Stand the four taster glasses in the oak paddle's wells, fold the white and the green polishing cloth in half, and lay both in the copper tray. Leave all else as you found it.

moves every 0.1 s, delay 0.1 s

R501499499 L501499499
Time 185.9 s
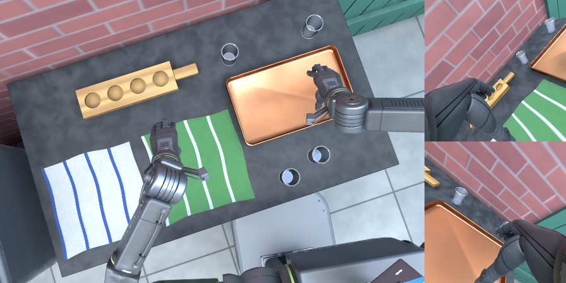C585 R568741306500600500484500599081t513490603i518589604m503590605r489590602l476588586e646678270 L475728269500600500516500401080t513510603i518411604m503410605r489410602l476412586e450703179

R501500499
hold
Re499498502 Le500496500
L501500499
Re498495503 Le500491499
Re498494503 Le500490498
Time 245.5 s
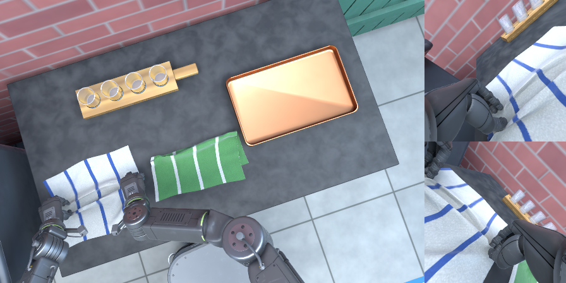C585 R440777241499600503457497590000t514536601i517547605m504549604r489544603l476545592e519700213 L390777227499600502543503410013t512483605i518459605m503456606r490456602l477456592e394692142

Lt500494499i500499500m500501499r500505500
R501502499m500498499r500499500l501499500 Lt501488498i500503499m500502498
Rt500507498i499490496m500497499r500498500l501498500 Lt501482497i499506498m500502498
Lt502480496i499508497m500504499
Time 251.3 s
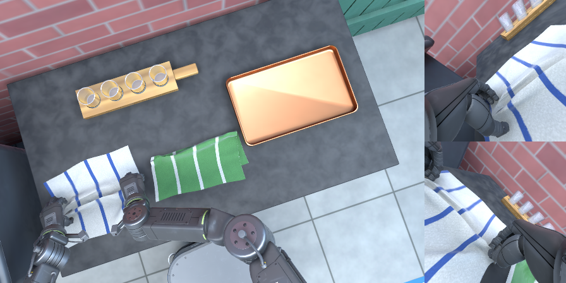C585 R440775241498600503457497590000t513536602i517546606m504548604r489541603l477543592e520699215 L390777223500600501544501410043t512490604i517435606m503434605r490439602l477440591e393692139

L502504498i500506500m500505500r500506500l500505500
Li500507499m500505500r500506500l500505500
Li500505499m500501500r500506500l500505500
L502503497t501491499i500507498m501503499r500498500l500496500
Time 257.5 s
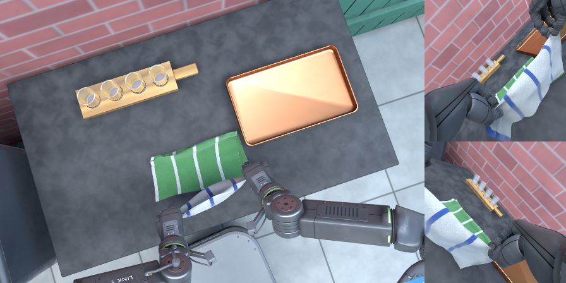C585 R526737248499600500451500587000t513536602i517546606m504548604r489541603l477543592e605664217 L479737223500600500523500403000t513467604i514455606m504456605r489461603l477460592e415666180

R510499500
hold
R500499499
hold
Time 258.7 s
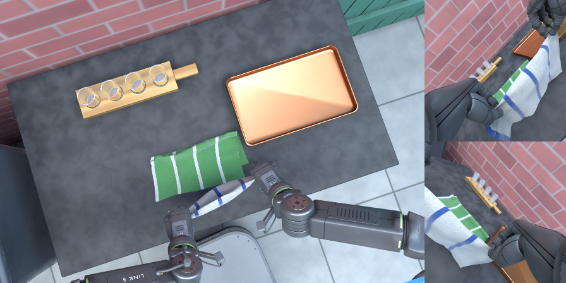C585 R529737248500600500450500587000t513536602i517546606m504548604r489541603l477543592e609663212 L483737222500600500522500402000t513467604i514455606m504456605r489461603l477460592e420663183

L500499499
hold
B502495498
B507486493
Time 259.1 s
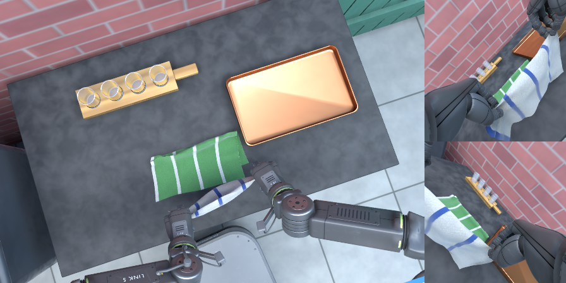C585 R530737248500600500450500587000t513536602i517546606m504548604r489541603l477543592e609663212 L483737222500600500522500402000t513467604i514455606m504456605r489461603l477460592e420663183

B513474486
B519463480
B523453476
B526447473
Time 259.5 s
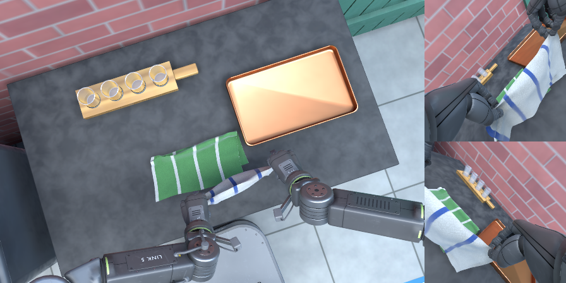C585 R543736257500600500454500589000t513536602i517546606m504548604r489541603l477543592e620663217 L496736234500600500517500401000t513467604i514455606m504456605r489461603l477460592e429663195

B528443471
B528442470
B527444471
B525449474
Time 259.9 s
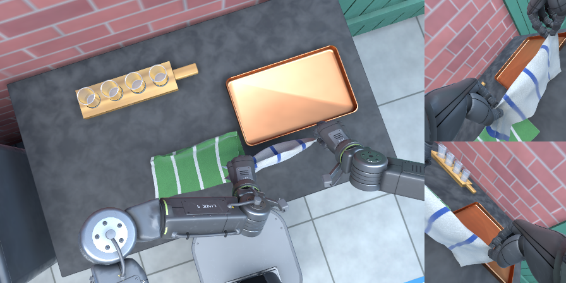C585 R573737275500600500462500593000t513536602i517546606m504548604r489541603l477543592e645663228 L524737256500600500509500400000t513467604i514455606m504456605r489461603l477460592e453663222

B522456478
Rm500497499 B517465482
B512476487
B506489494
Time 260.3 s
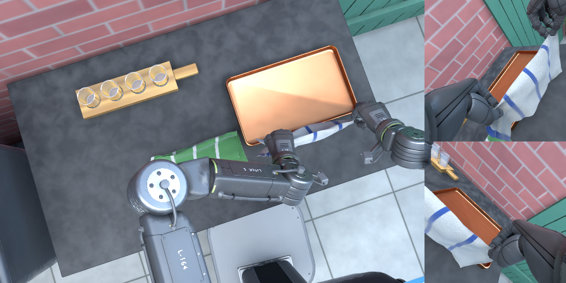C585 R596737286500600500468500595000t513536602i517546606m504547604r489541603l477543592e666663235 L546737270499600500502500400000t513467604i514455606m504456605r489461603l477460592e474663242

Rr500499500
hold
hold
hold
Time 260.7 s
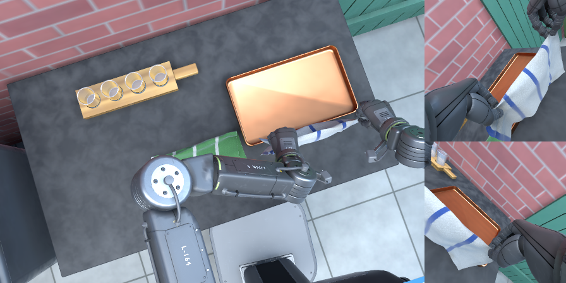C585 R596736286500600500468500595000t513535602i517546606m503547604r489541603l477543592e669663236 L546736270500600500502500400000t513467604i514455606m504456605r489461603l477460592e476663244

hold
hold
hold
hold
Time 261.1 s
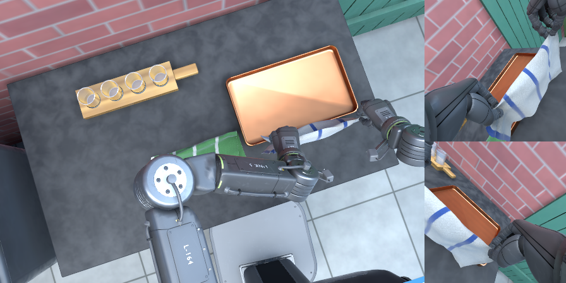C585 R598737287500600500469500595000t513535602i517546606m503547604r489540603l477543592e669663236 L547737271500600500502500400000t513467604i514455606m504456605r489461603l477460592e477663245

hold
hold
hold
hold
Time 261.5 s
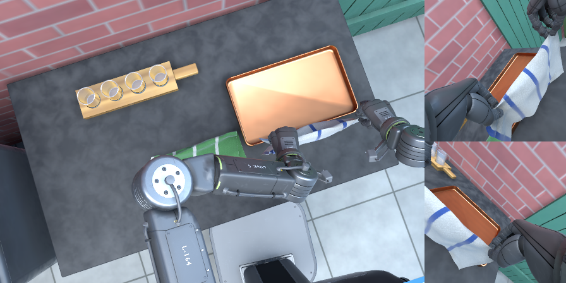C585 R597737286500600500469500595000t513535602i517546606m503547604r489540603l477543592e669663236 L547736271500600500502500400000t513467604i514455606m504456605r489461603l477460592e477663245

hold
hold
hold
hold
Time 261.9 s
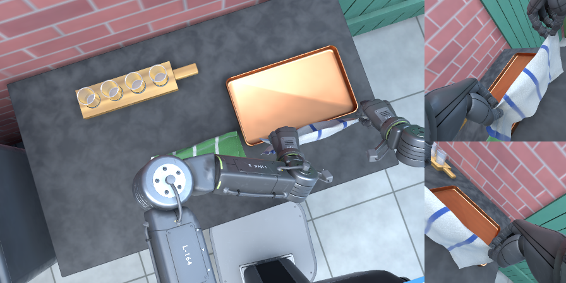C585 R597737286500600500469500595000t513535602i517546606m503547604r489540603l477543592e669663236 L547737271500600500502500400000t513467604i514455606m504456605r489461603l477460592e477663245

R499507503 L499508503
R499516509 L499517509
R498527518 L498527518
R496533527 L496532527
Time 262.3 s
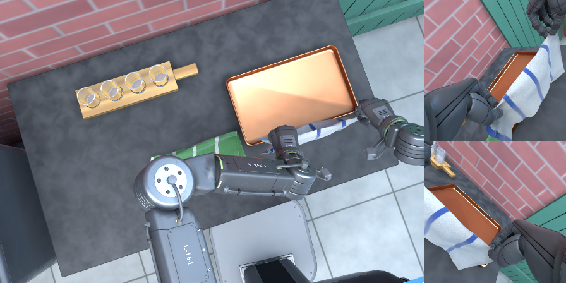C585 R597740288500600500469500595000t513535602i517546606m503547604r489540603l477543592e668664237 L547740272500600500502500400000t513467604i514455606m504456605r489461603l477460592e477665245

R493533534 L492532534e505518499
R489529538 L489529538e502520497
R486526540 L486526541e502523496
R485525541 L485526541
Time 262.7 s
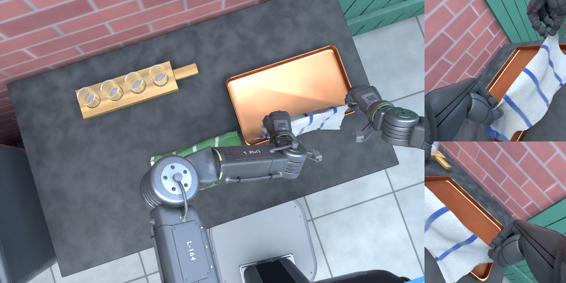C585 R595751300500600499468501595000t513535602i517546606m503547604r489540603l477543592e661668245 L545751284500600499502499400000t513467604i514455606m504456605r489461603l477460592e479671244

R485526541 L485527541
R485527541 L485528540
R486529539 L486529539
R487530537 L486531537
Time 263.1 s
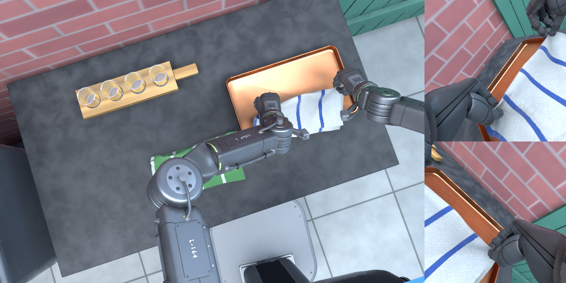C585 R590761314500600499468501595000t513535602i517546606m503547604r489540603l477543592e650673255 L540760298499600499502499400000t513467604i514455606m504456605r489461603l477460592e481678243

R488529532 L488530532e524520499
R490527527 L490527527e525518498
R492522520 L492521520
R494516514 L495516514
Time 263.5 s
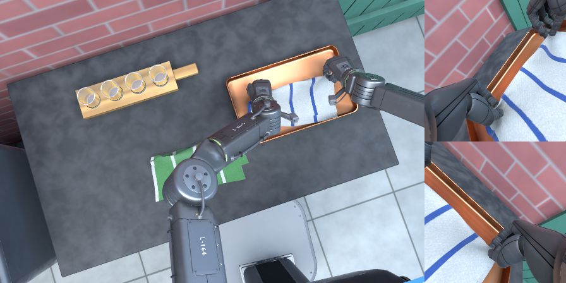C585 R587771325500600499468501595000t513535602i517546606m503547604r489540603l477543592e637679261 L536771309500600499502499400000t513467604i514455606m504456605r489461603l477460592e488685243

R496509507 L497509507
hold
R499500500
L499500499
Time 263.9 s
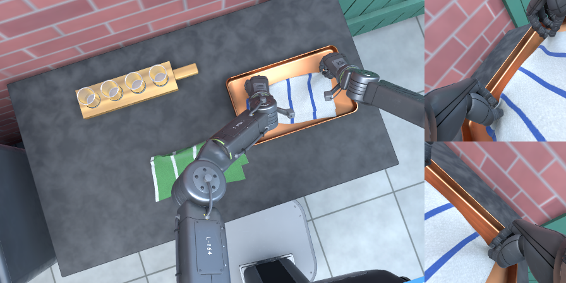C585 R586774328500600500468500595000t513535602i517546606m503547604r489540603l477543592e631682262 L535774312500600500502500400000t513467604i514455606m504455605r489462603l477460592e492688242

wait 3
Rt501504499i500493498m500501500r500504500l499503501 Lt501486494i503513495m499503498r500496500l498497501
Rt500492501i501505500m500509501r500510501l497511502 Lt500501499i503500499m499492500r499486501l497488502
Rt499481502i500514500m500513501r500522500l499520501 Lt499515501i502484500m499484500r498475501l498480501
Rt499479502i500519500m500513501r500518500l501520499 Lt498519501i500483500m500482500r499478500l500479500
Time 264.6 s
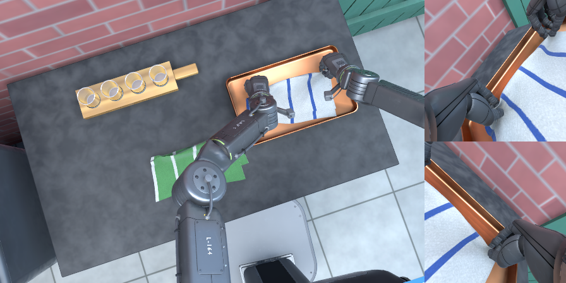C585 R586774328500600500468500595000t513535602i518546606m503549605r489544603l476546593e631682262 L535774312500600500502500400001t514467603i517455606m503453606r489457603l475457593e492688242

R499498498i500515499m500511500r501511499 Lt499519501i500484499m500487500r501486499l502486499
Rm500506500r500507499l502507499 Lt500510500i501491499
Lt500503500l502496499
Rl500501500 Ll501497499
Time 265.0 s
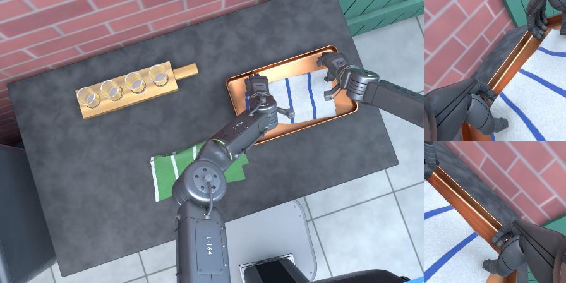C585 R585774328500600500468500595037t512515604i518564605m503564605r490562602l477566592e631682262 L535774312500600500502500400037t513486604i517438605m503436606r489436603l476436593e493688242

hold
hold
L499498499
R500498498 L499497498
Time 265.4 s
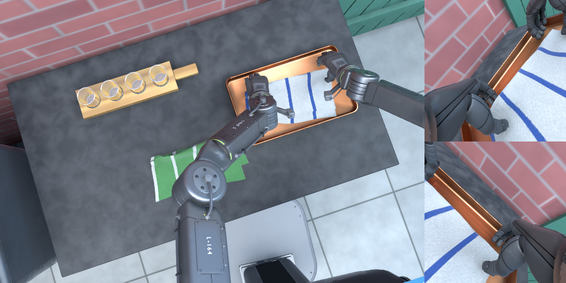C585 R585774328500600500469500595038t512514604i518565605m503564605r489565602l477566592e631682262 L535774312500600500502500400038t513486604i518435605m503436605r489435603l477433592e493688242

R500493498 L499493498
R500486499 L499487498
R498474498e507481503 L499476498
R496463497e510474503 L497465497
